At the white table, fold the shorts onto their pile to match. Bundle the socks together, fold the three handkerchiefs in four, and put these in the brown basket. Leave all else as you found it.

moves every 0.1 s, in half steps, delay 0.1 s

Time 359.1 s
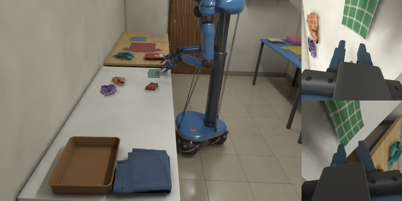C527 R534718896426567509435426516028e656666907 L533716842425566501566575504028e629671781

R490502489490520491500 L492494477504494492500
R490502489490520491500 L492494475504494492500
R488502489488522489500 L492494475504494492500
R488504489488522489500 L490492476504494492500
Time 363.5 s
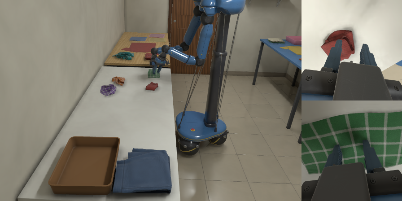C527 R514734872500600500497500600045e591667892 L517704800466594501583530548040e613672793

R500504500
R500504500500500500495
hold
hold
hold
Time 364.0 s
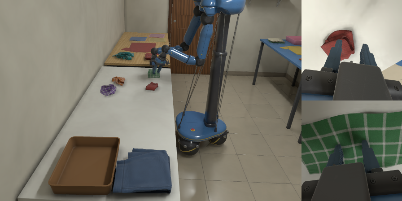C527 R514734872500600500497500600041e591667892 L517704800466594501583530548040e613672793

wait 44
R500502500500500500494
hold
R498504501499500498490
R498504501499500498490
R500502500500500500492
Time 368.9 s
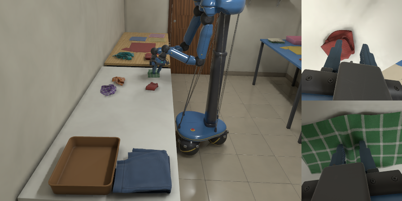C527 R514734872500600500497500600031e591667892 L517704800466594501583530548040e613672793

R500504500 L500500500
hold
R500502500
R498502501500500500494
